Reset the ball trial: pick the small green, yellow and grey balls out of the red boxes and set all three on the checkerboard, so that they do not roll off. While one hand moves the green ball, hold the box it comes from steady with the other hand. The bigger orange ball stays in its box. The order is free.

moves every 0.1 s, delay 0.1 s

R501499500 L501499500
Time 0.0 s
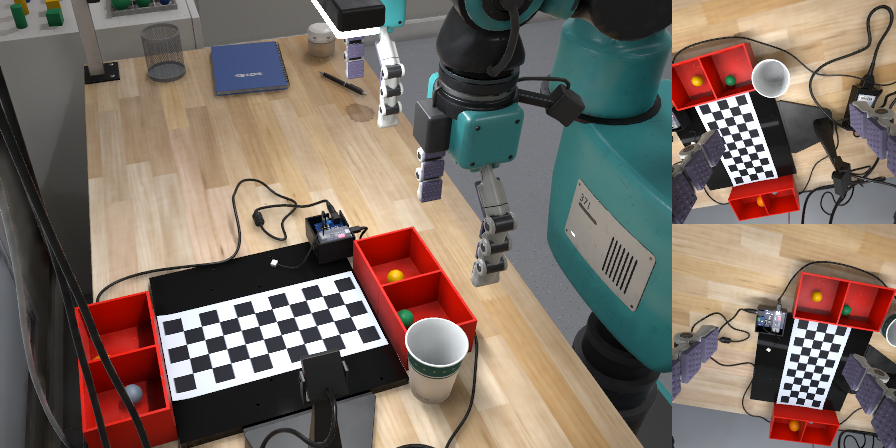C540 R508610442500600500528500404116e593497475 L525609376500600500528500404116e616497389

R501501500 L501501500
R501507500e499509499 L501507500e498509500
R501516500e499518500 L501516500e499518500
R501525500e498525499 L501525500e498525500
R501530501e496527499 L501529500e496527499
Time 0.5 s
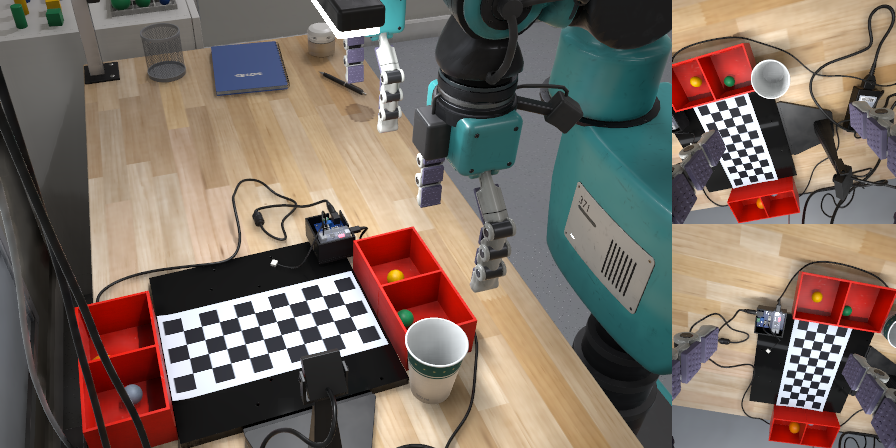C540 R508611442500600500528500404116e593500474 L525611376500600500528500404116e616500389

R501529501e496527499 L501529501e496527499
R501528501e498527499 L501528501e497527500
R501526500e498527499 L501527501e498527500
R501525500e499527500 L501525500e499527500
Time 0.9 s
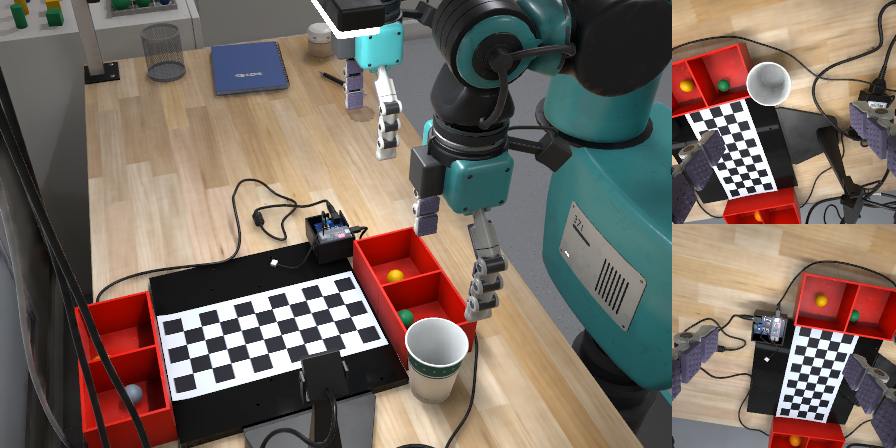C540 R508623442500600500528500404116e592509474 L525622376500600500528500404116e615509389

R501523500e500527500 L501523500e500527500
R501518500e504526501 L501518500e504526501
Re503518501 Le503517500
hold
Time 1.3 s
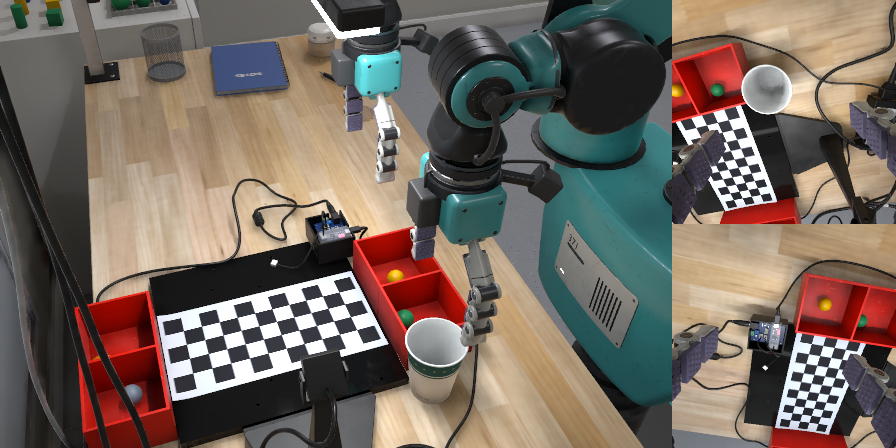C540 R508631442500600500528500404116e592518474 L525630376500600500528500404116e615518389

hold
hold
hold
R507508497500499500460 L499504510501500500460
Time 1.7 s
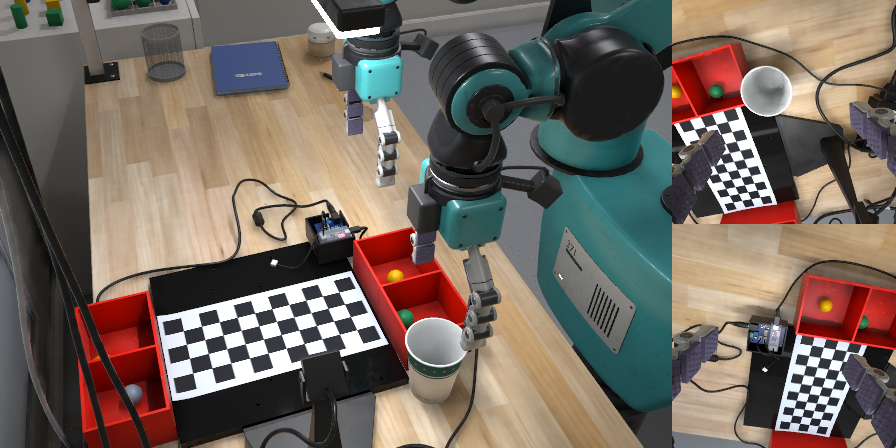C540 R508632442500600500528500404116e593520475 L525631376500600500528500404116e616520389

R513518495500499500460 L498510521501499501460
R521534491500498500460 L495519537502498501460
R524545489500497500500 L493527548503498501460
R521545491499497500500 L492534554504498501460
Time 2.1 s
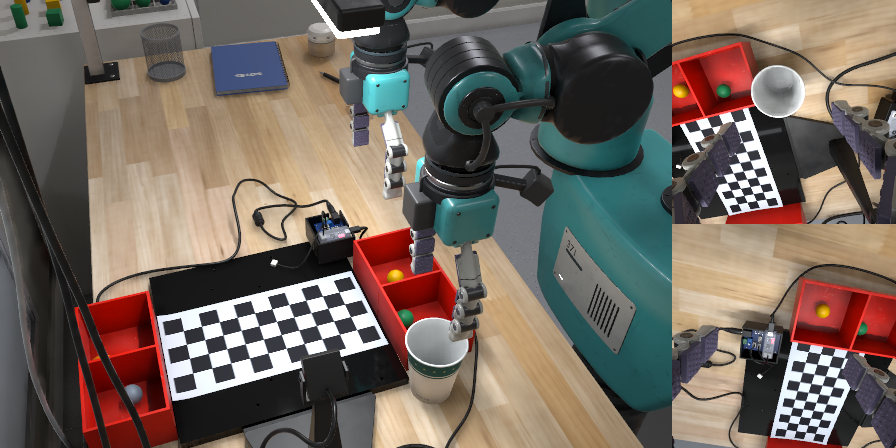C540 R510636441500600500529500404116e591520474 L524634380500600501529501404093e614520389

R515538494499497500500 L492538552504498501472
R508523497499498500460 L494537540504498501500
R504510499500499500460 L497532526504498501500
R502501499500500499461 L499521513
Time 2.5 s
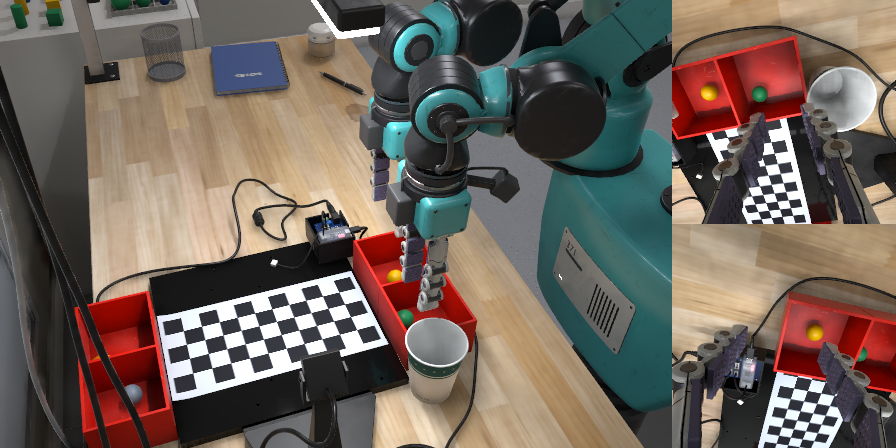C540 R516651438499600500532500405076e583521470 L522645397499600504531504405036e602522391

R502499500
hold
R501499500500500500500
hold
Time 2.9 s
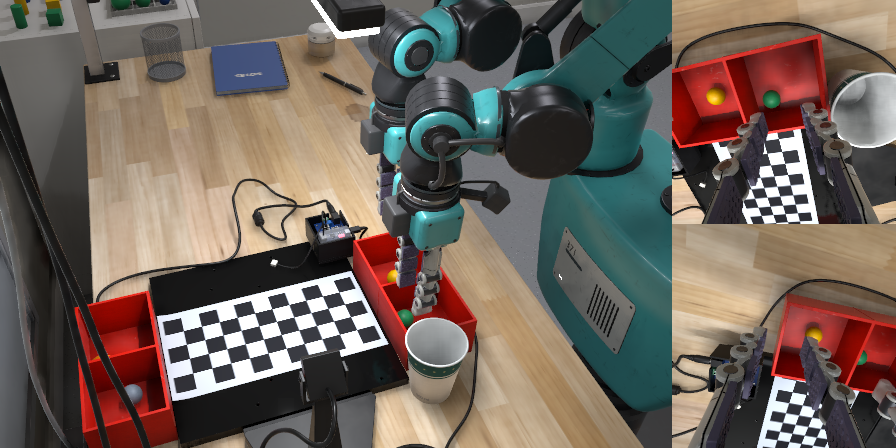C540 R517652438500600500532500405037e582521469 L521653401498600507532507406036e596523392

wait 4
R501498500
R501497500 L501497500
hold
hold
hold
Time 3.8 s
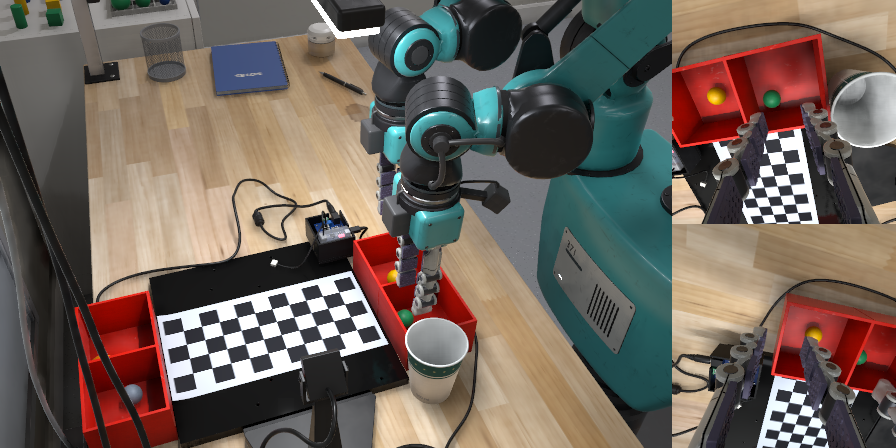C540 R517652438500600500533500405037e582521469 L521652401498600507532507406036e597523392

hold
R501509501 L501499500500500500464
R501519501 L501499501
R501526501 L499503506501500501500
R500526501500500500463 L497508511502500501500
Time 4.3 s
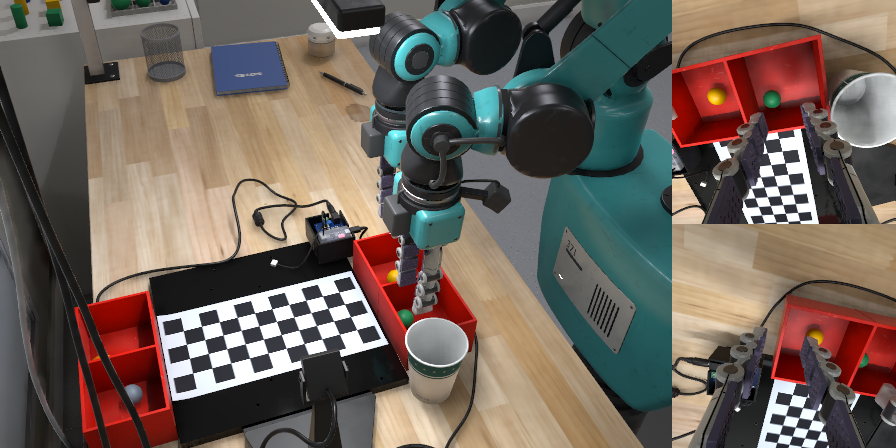C540 R517655438500600500533500405037e579522468 L521652401498600507532507406036e597523392

R501518501 L496518515503500501500
R501509501 L496526515
L497529511
L499526507
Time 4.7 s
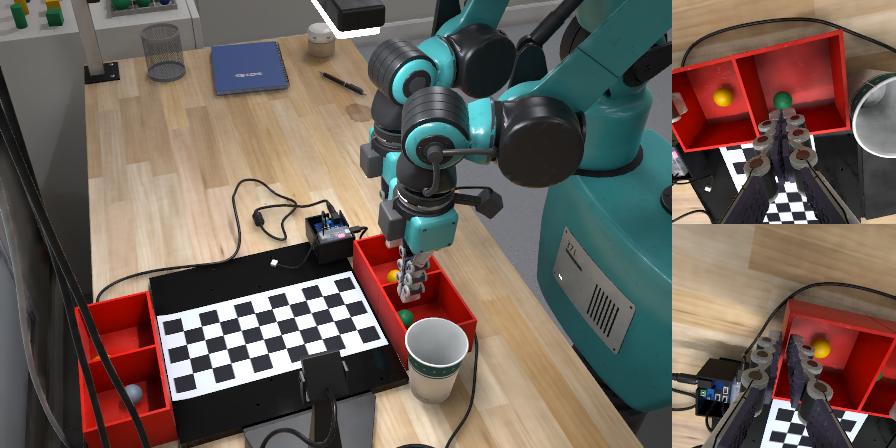C540 R517662439500600500532500405003e571524464 L520658405497600509532510406000e591525393

L500519503
L501512501
L502506497
L503502494
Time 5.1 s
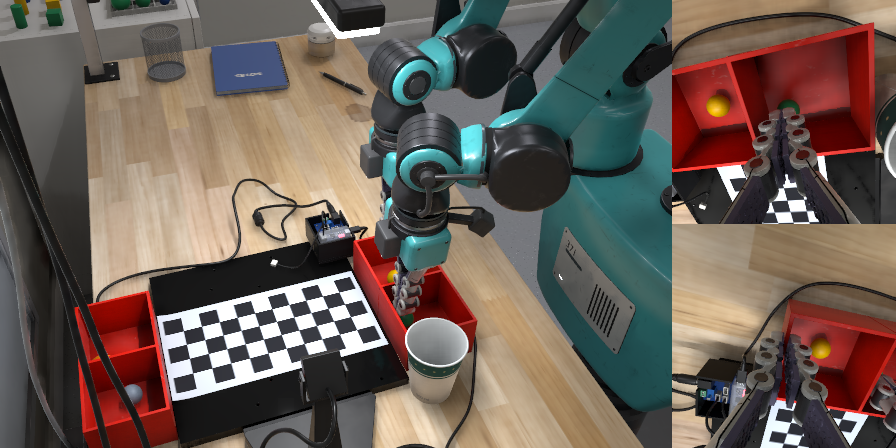C540 R517662439500600500533500405003e571524464 L519666407497599510532510406000e582529394

L504500491
L504500489
L504500488
L504499489
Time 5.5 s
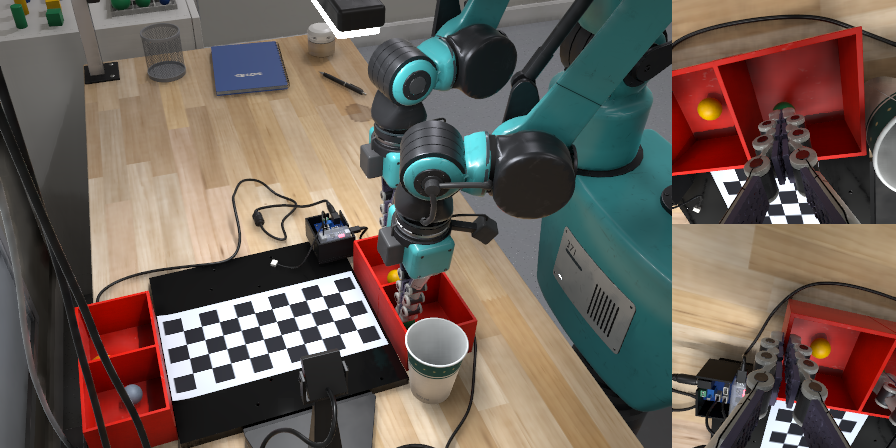C540 R517662439500600500533500405003e571524464 L520666405497599510532510406000e582529393

L504494492
L503486495
L502475496
L502468497500500500536
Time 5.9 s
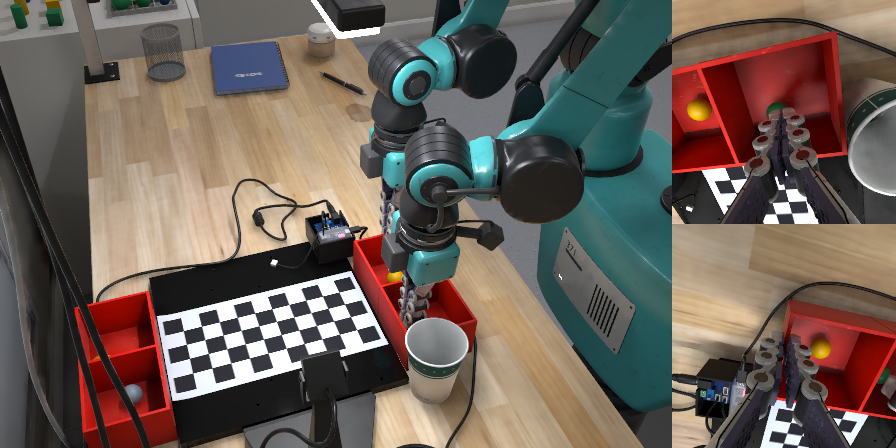C540 R517662439500600500533500405003e571524464 L521666402497599510532510406000e584528392

L501469500498500500500
L500476503497500499500
L500485504
L500492502498500500500
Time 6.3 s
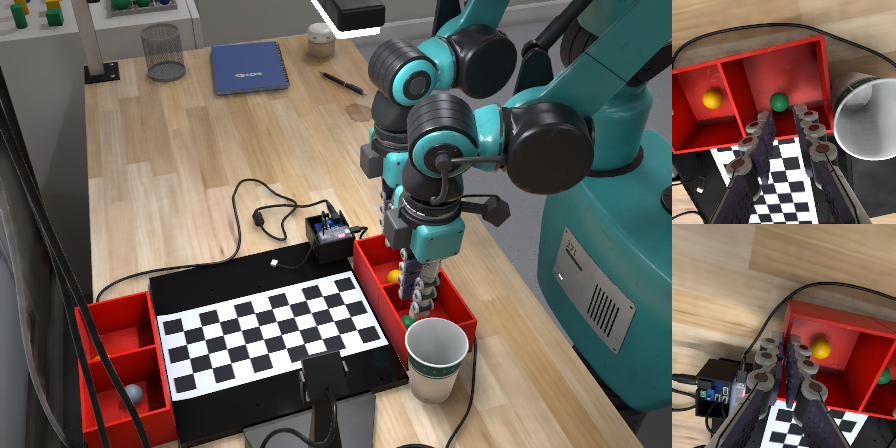C540 R517662439500600500533500405003e571524464 L521656401498600508532509406034e593524392

hold
hold
L501499500
hold
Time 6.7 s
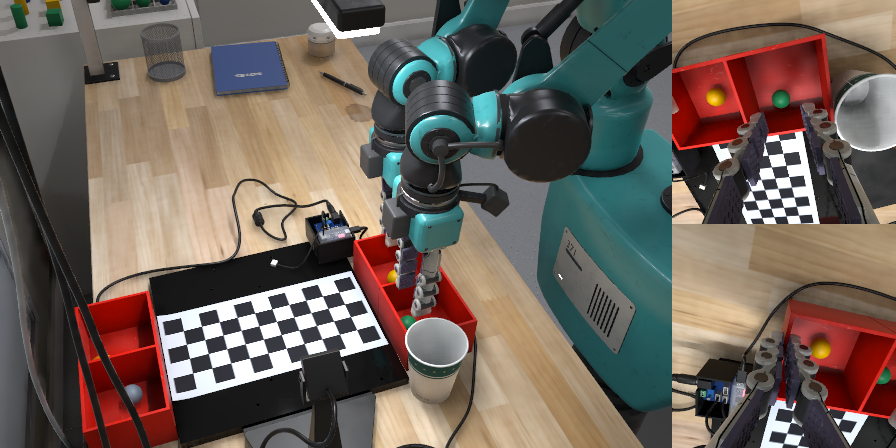C540 R517662439500600500533500405003e571524464 L521654402498600507532507406036e595524392

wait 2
L501506501
L501513501
L500524502
L500531503
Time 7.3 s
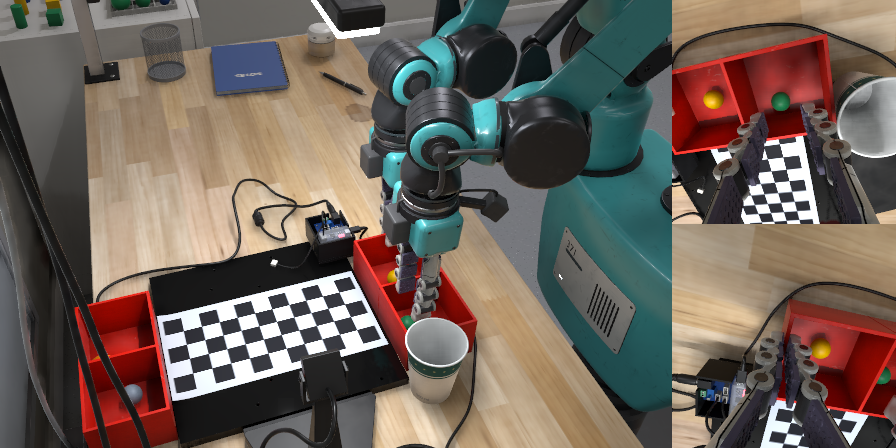C540 R517662439500600500533500405003e571524464 L521657402498600507532507406036e593524392

L500532503
L500528502
L500521501
L501514501
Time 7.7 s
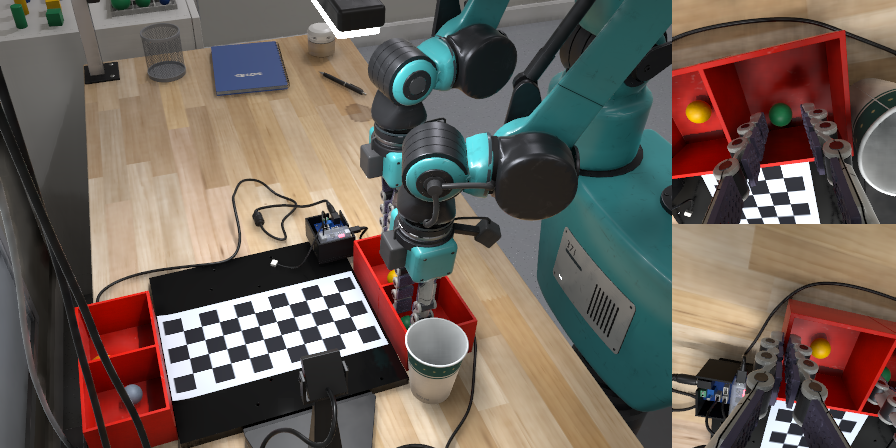C540 R517662439500600500533500405003e571524464 L521668403497600507532507406036e582529393

L501507501
hold
hold
L501499500500500500464
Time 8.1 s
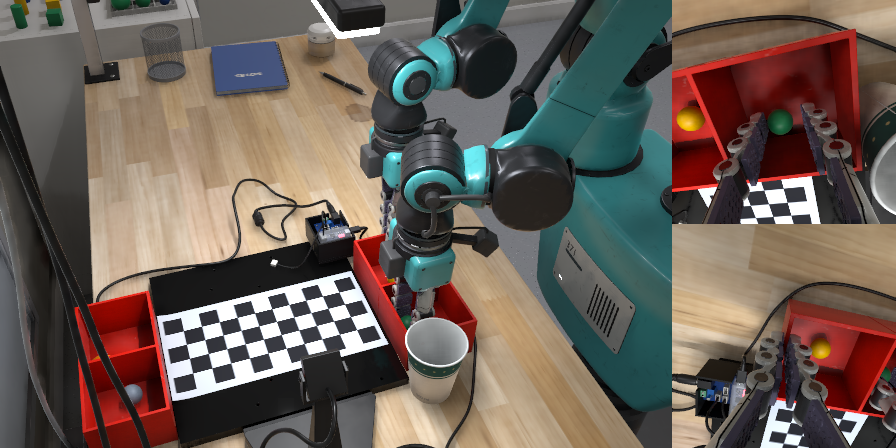C540 R517662439500600500533500405003e571524464 L521671403498600507532507406036e578531394

hold
hold
hold
hold
hold
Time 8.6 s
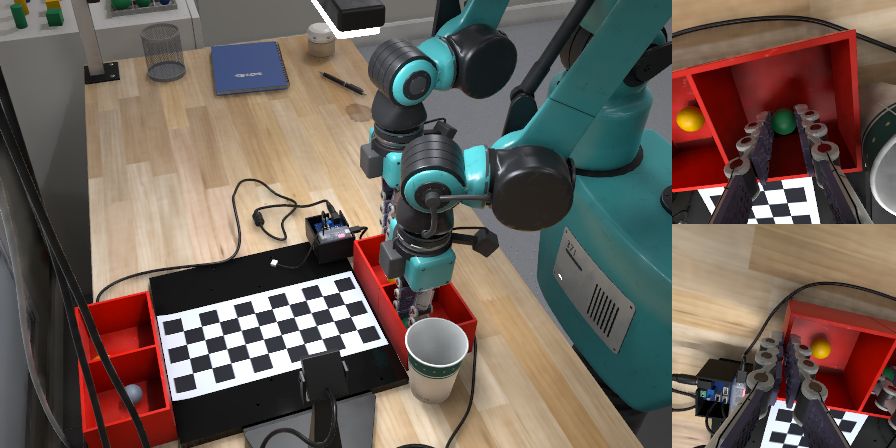C540 R517662439500600500533500405003e571524464 L521671403498600507532507406022e578531394

L500497500
L500490499
L501480498
L502466498
L502456497
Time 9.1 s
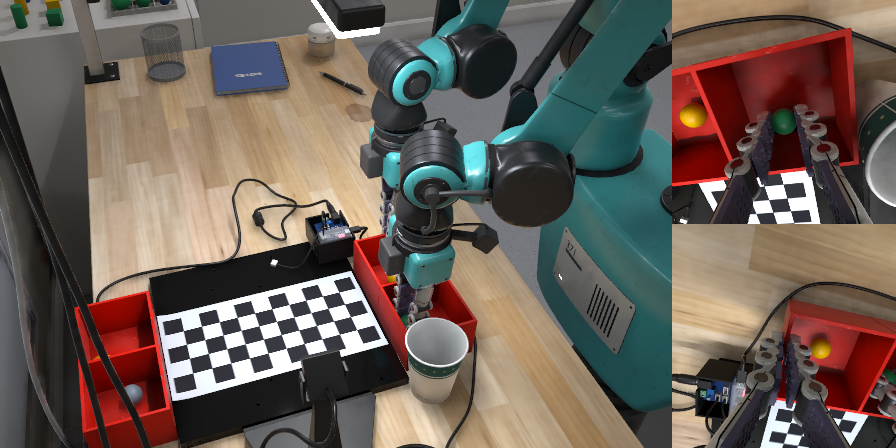C540 R517662439500600500533500405003e571524464 L520669403498600507532507406022e580530394

L502456497
L502464498
L501478499
L501489500
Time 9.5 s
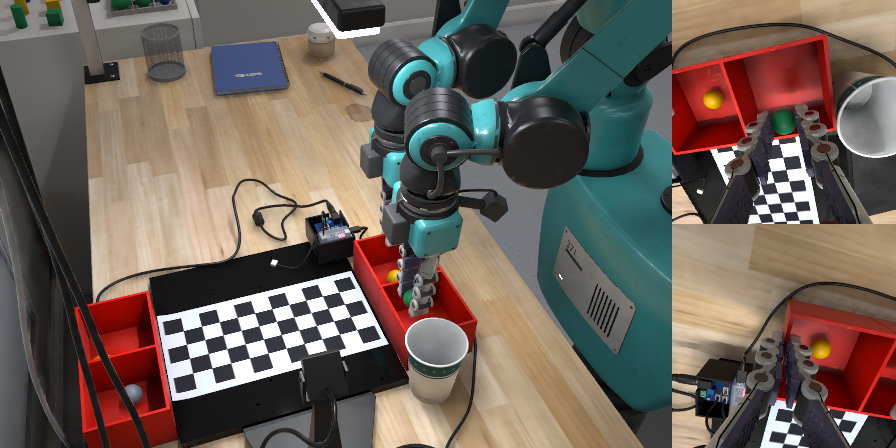C540 R517662439500600500533500405003e571524464 L521655402498600507532507406022e594524392

hold
hold
hold
L491499500
L480499499499500499500
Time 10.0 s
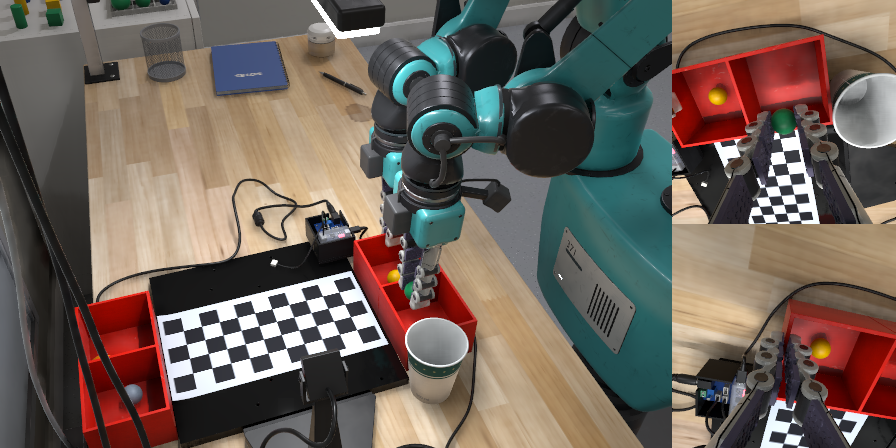C540 R517662439500600500533500405003e571524464 L521652402498600507532507406022e597523392

L463499499
L451499499498500499500
L442499499497500500500
L438500498497500500500
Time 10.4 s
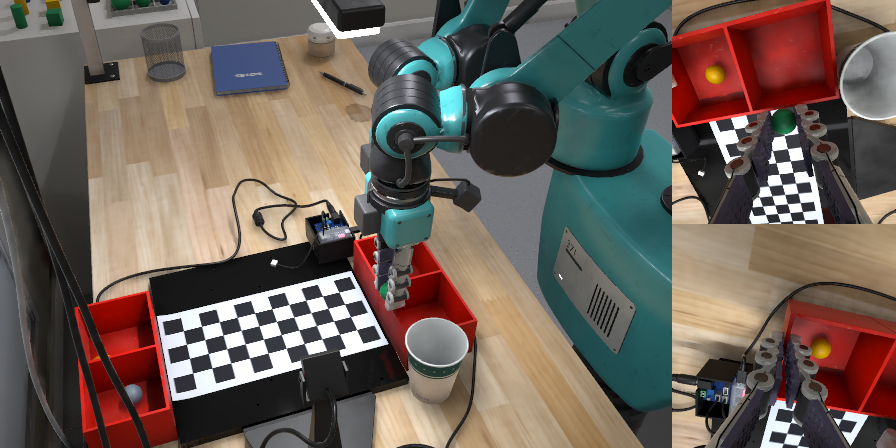C540 R517662439500600500532500405003e571524464 L511652402499600506532506406022e589526392

L437501498497500500500
L438504498
L443513498498500500500
L451524498498500501500
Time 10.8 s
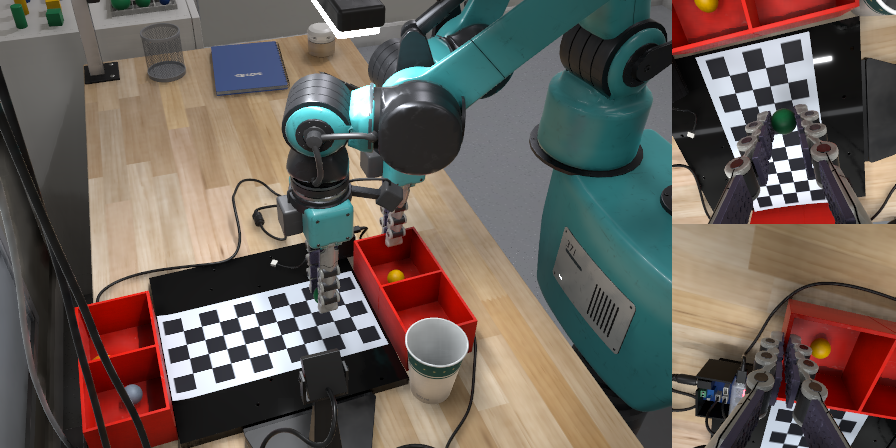C540 R517662439500600500533500405003e571524464 L489653401500600502532502405022e574533393

L465533499498500501500
L479536499
L491529500
L498519500500500500514
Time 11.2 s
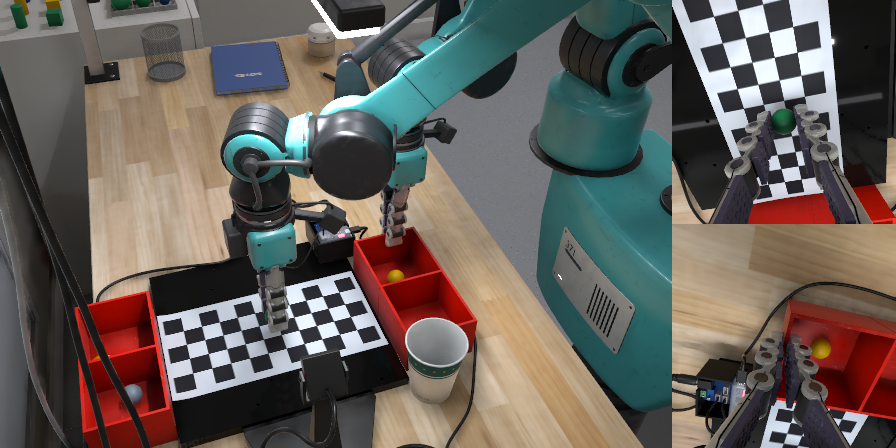C540 R517662439500600500533500405003e572524464 L476663401500600500532500405022e561543394

L501509500
hold
hold
R501500500500500500530
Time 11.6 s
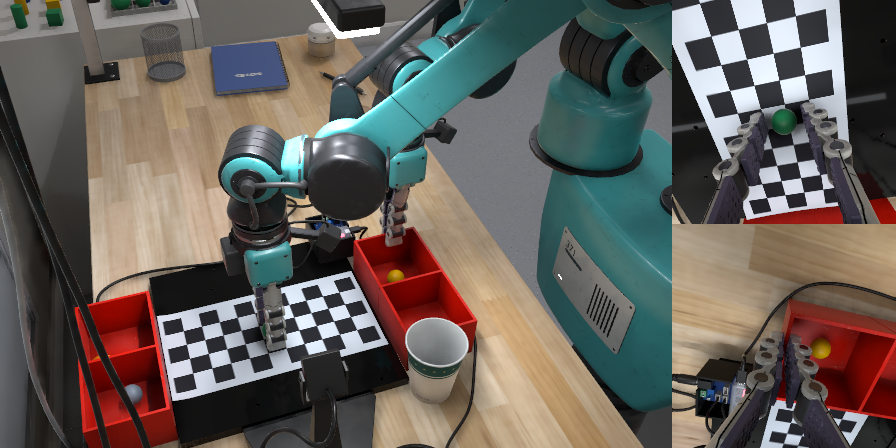C540 R517662439500600500533500405003e572524464 L475668401500600500532500405036e557546395

hold
hold
hold
hold
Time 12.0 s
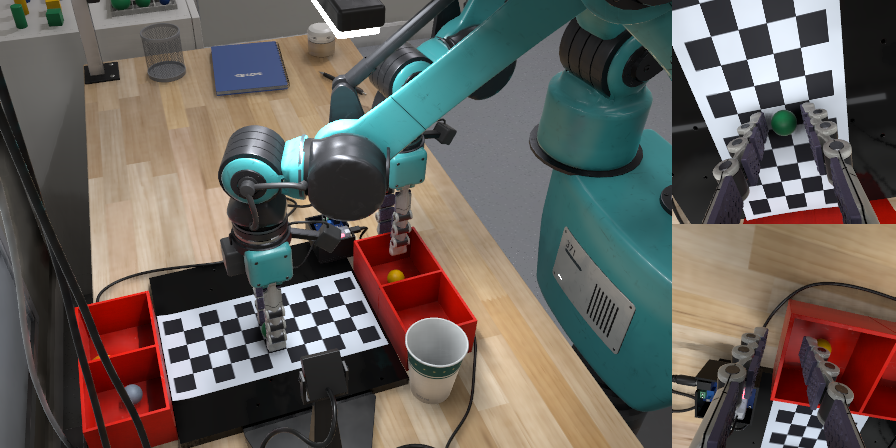C540 R517662439500600500533500405036e571524464 L475669401500600500532500405036e557546395

hold
R501489500 L501487500
R501480499500499500500 L500476499
R501472497500495500500 L495465496500505501500
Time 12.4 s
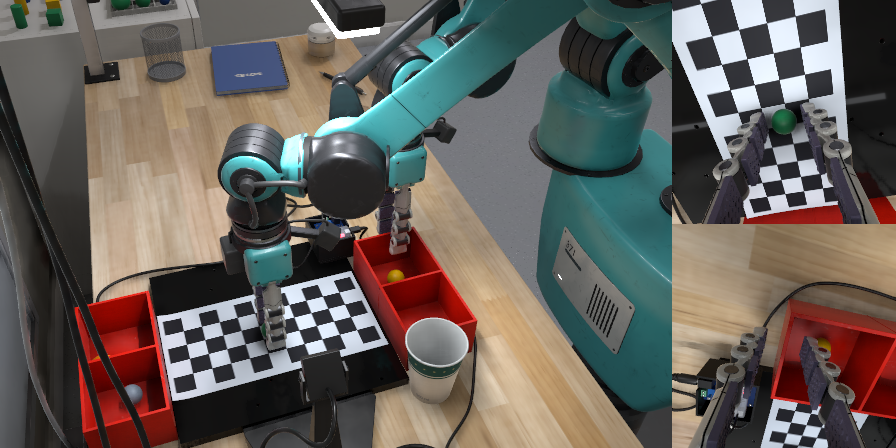C540 R517661439500600500533500405036e572524464 L475667401501600500532500405036e558546395

R502471495500490501500 L488463493500511501500
R501480491500485501500 L481472489500518500500
R501490489500481501500 L476483486500522500500
R501498488500479500500 L474491485500524500500
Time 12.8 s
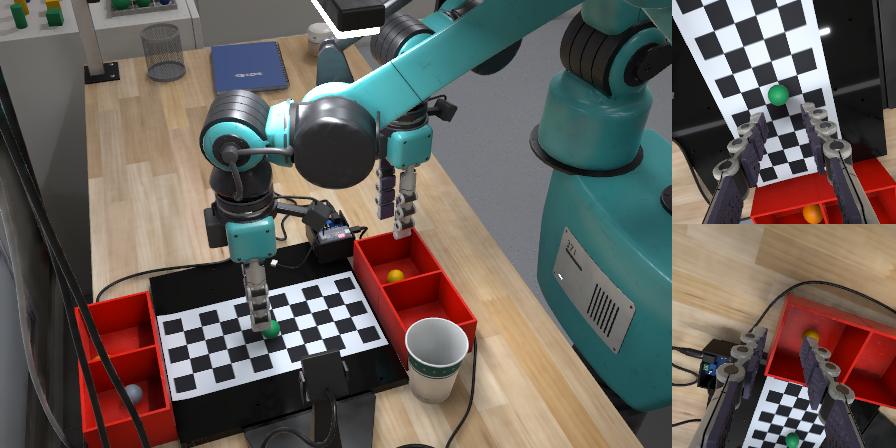C540 R517653437500600500541500409036e581521468 L471657399500600500523500403036e561543393

R502500488500478500500 L473494485500524501500
R503500488500478500500 L474494485500524501500
R503500488500478500500 L474495484500524501500
R502500488500478500500 L474495484500525501500
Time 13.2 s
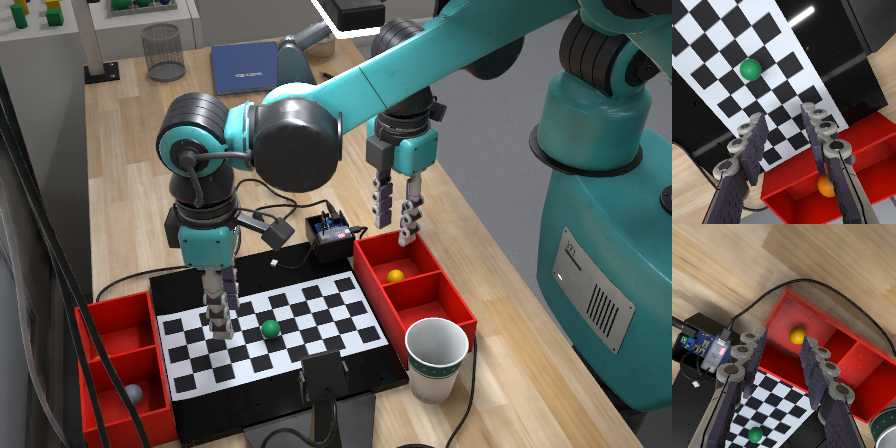C540 R517653433500600500565500424036e580521467 L461655393500600500491500400036e557547391

R501501488500478500500 L474495484500525501500
R502501488500478500500 L474495484499525501500
R502500488500479500500 L474495485499524501500
R502500490500483500500 L474495485500524500500
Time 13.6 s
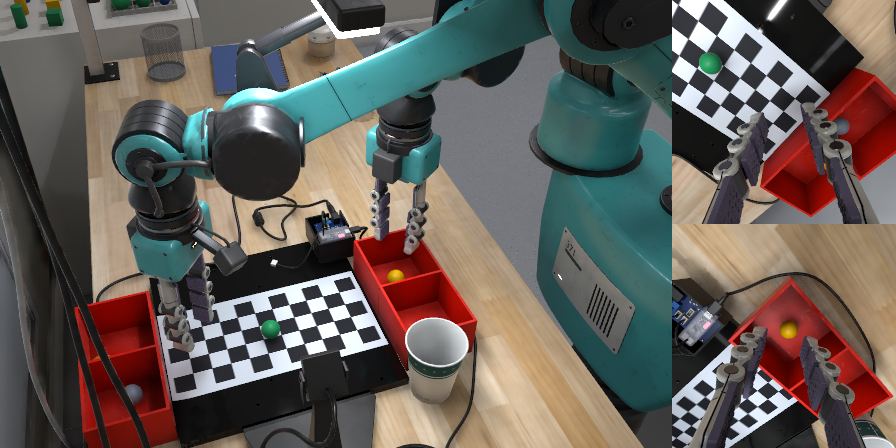C540 R517654429500600500582500443036e579522466 L452653388500600500463500407036e552552389

R502500493499487500500 L474496485500524500500
R501499496499492500500 L474498485500524501500
R501499498 L474500485500524501500
R501498500500499500500 L475501485500524501500
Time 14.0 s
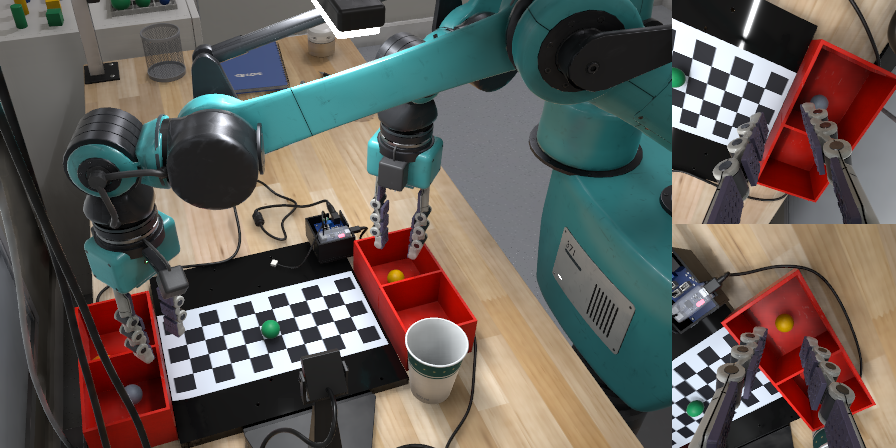C540 R518654426500600500589500455036e578522465 L444653383501600500441501419036e546560387

R501499500 L475502485500524501500
L479502487500520501500
L484501490500516501500
L491500494
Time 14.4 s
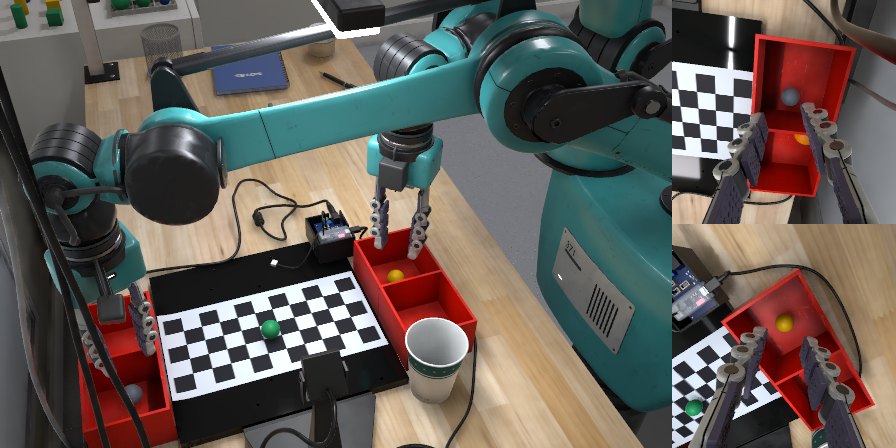C540 R518654426500600500590500456036e578522464 L435654379501600500421501438036e540571385

hold
hold
hold
R501505500 L501502500499498500500
R501513501 L501508499500495500500
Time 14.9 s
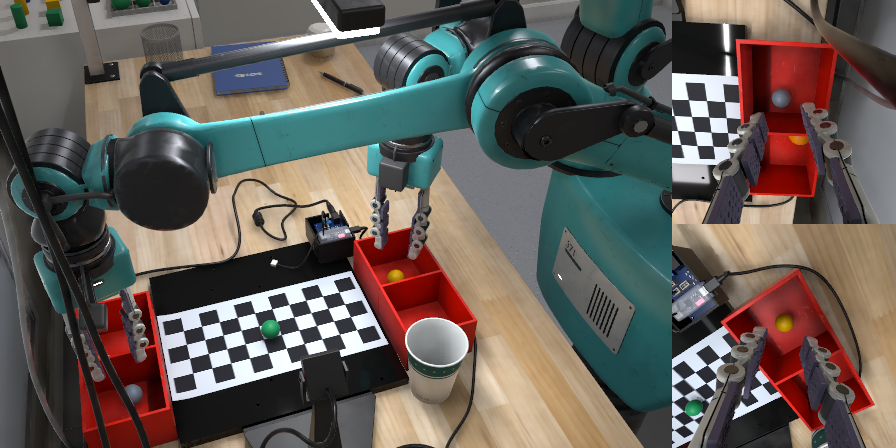C540 R518654426500600500590500456036e578522464 L433654377500600500417500445036e538575384

R501524501 L501520498500494500500
R501531501 L501530498500495500500
R501532500 L501534499
R501528500 L501532500
